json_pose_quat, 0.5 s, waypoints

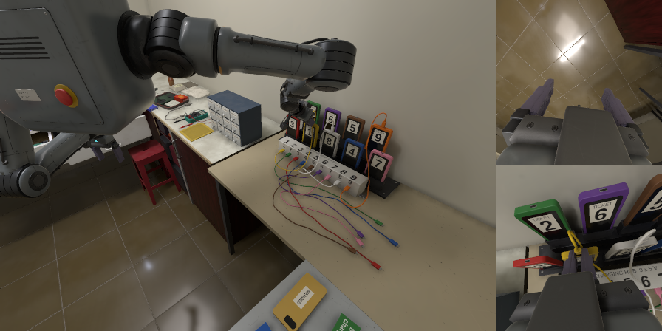R 498 -578 176, 54 -45 -71, -65 -76 -1, 11. L 247 305 85, 0 0 -100, 0 -100 0, 94. Base. Camera -455 -503 672, 76 18 -62, 19 -98 -5
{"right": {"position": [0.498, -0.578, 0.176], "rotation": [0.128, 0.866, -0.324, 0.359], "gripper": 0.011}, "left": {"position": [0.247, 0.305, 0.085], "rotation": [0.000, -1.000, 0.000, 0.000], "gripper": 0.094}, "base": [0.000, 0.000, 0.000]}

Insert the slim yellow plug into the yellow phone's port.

{"right": {"position": [0.499, -0.578, 0.176], "rotation": [0.126, 0.867, -0.323, 0.357], "gripper": 0.026}, "base": [0.000, 0.000, 0.001]}
